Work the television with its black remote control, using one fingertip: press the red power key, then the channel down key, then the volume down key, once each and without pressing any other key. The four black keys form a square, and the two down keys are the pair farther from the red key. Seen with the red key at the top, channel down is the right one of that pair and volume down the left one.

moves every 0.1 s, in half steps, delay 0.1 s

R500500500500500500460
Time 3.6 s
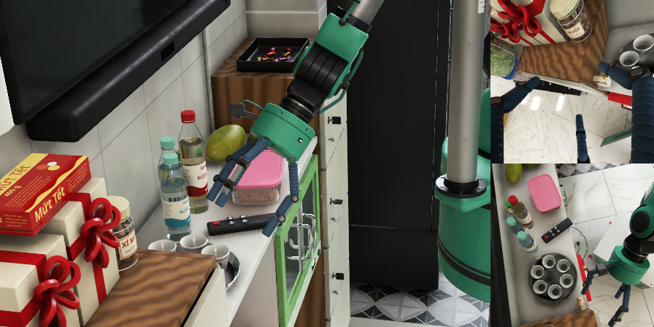C525 R486668564442570459444502583128e609519614

R499500510500502500460
R496500523501504502460
R500500546503506501500
R505502568504508500500
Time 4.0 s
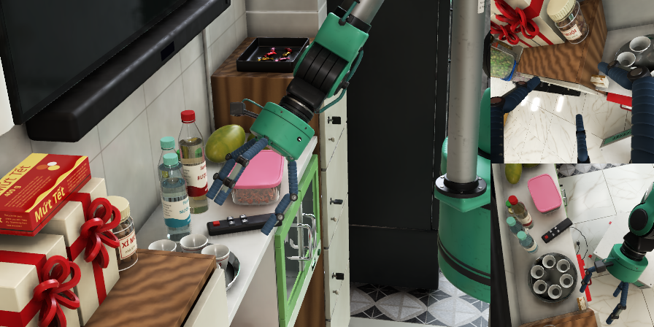C525 R486669569440570461446501584113e610519615

R508504589507512501460
R509510604511516499460
R508514612515520494460
R509520613519520492460
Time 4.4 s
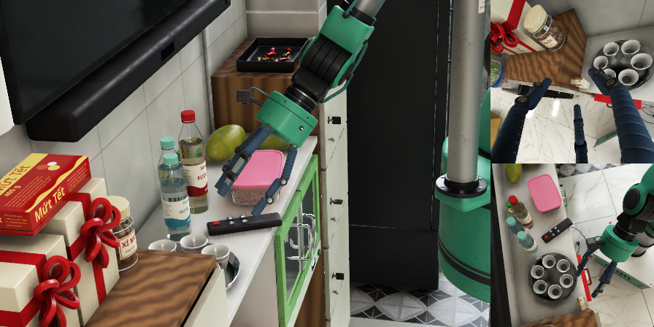C525 R487670589438573472455496589088e614517617

R509526613518520490500
R512528614518520490460
R507536613518520490460
R505542609517520489466
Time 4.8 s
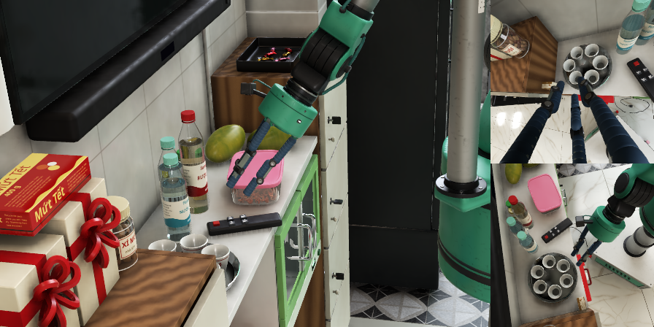C525 R489677613440579488466489593022e612517619

R503548606517520489500
R495554600517520489500
R493560592513516491500
R489560584511514492500
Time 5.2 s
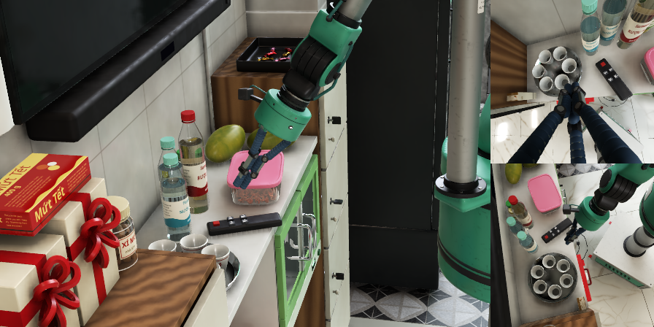C525 R489688634446584502477482596002e603523622

R484556568509510495500
R485544547508508498500
R491528530
R492518518
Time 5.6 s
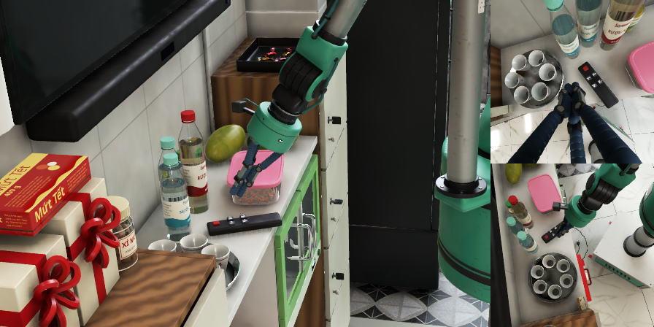C525 R486698645449586509481479596002e598530624

R494508510
hold
R500500500
hold
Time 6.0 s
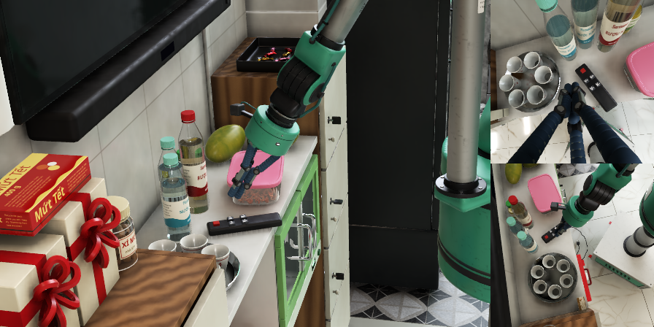C525 R485699646449585510482478596002e598533625

hold
R490506507500502500500
R475518521500504500500
R457534535500506500500
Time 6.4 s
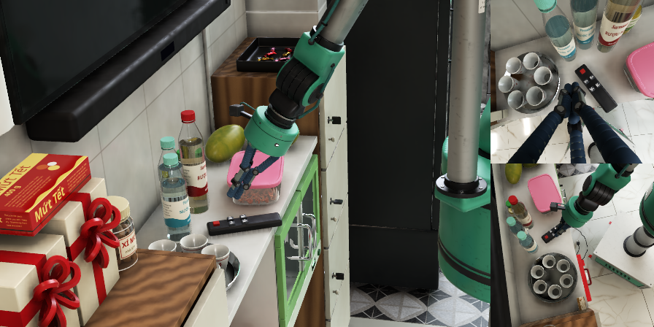C525 R483701648449585510483478596002e595535625

R445546546500506500500
R447548545500506500500
R455546538
R470534525503504501500
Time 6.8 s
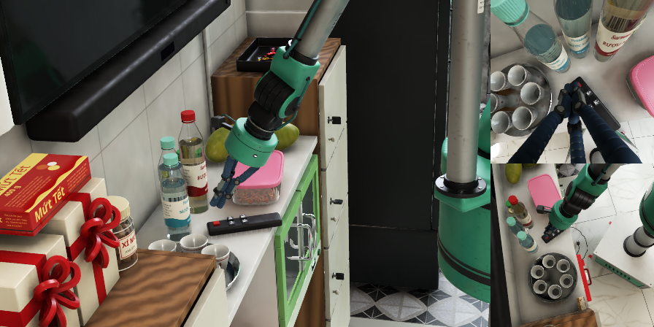C525 R473710656450586511486479597002e583541629

R486522512
R494518506
R498522501
R500528500
